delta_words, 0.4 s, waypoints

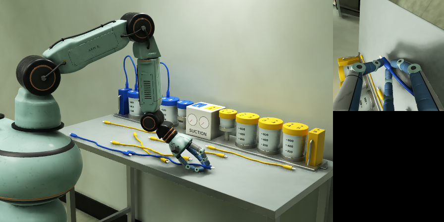R 139 653 1597, 75 61 -25, -43 74 53, 16, tips 0 -20 147, 13 7 147, -12 7 147. Base. Camera 676, 0 27 96, 100 0 0

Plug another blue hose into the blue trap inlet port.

R left 1 up 6 away 1 tipaway 13 tipright 8 open 1t500523486i466481474m533480474 B500500500
